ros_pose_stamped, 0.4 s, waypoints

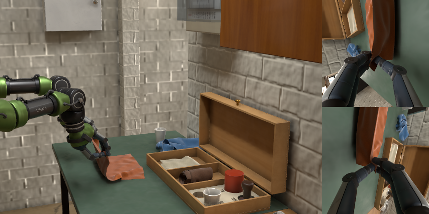R 401 -22 112, 70 27 -66, 62 24 75, 0, tips 0 -5 145, 12 1 147, -12 2 147. L 409 208 104, 70 -26 -66, -62 23 -75, 0, tips 0 2 145, 12 -3 146, -12 -5 148. Base. Camera 101 -1365 586, 34 91 -23, 94 -35 0
right_pose: {position: {x: 0.4007, y: -0.0220, z: 0.1121}, orientation: {x: 0.517, y: 0.751, z: 0.337, w: 0.233}}
right_gripper: {position: 0.0000}
right_thumb: {thumb_x: 0.0000, thumb_y: -0.0047, thumb_z: 0.1445}
right_index: {index_x: 0.0115, index_y: 0.0009, index_z: 0.1465}
right_middle: {middle_x: -0.0115, middle_y: 0.0016, middle_z: 0.1472}
left_pose: {position: {x: 0.4091, y: 0.2084, z: 0.1043}, orientation: {x: -0.522, y: 0.748, z: -0.336, w: 0.235}}
left_gripper: {position: 0.0000}
left_thumb: {thumb_x: 0.0000, thumb_y: 0.0020, thumb_z: 0.1446}
left_index: {index_x: 0.0115, index_y: -0.0029, index_z: 0.1460}
left_middle: {middle_x: -0.0115, middle_y: -0.0047, middle_z: 0.1483}
base: {forward: 0.0000, left: 0.0000, turn_left: 0.000}

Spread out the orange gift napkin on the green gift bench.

right_pose: {position: {x: 0.3647, y: -0.0230, z: 0.0740}, orientation: {x: 0.509, y: 0.771, z: 0.319, w: 0.211}}
right_thumb: {thumb_x: 0.0000, thumb_y: 0.0178, thumb_z: 0.1310}
right_index: {index_x: 0.0115, index_y: -0.0180, index_z: 0.1359}
right_middle: {middle_x: -0.0115, middle_y: -0.0189, middle_z: 0.1352}
left_pose: {position: {x: 0.3748, y: 0.2083, z: 0.0679}, orientation: {x: -0.515, y: 0.766, z: -0.320, w: 0.214}}
left_thumb: {thumb_x: 0.0000, thumb_y: -0.0214, thumb_z: 0.1300}
left_index: {index_x: 0.0115, index_y: 0.0143, index_z: 0.1367}
left_middle: {middle_x: -0.0115, middle_y: 0.0187, middle_z: 0.1353}
base: {forward: 0.0001, left: -0.0001, turn_left: 0.000}
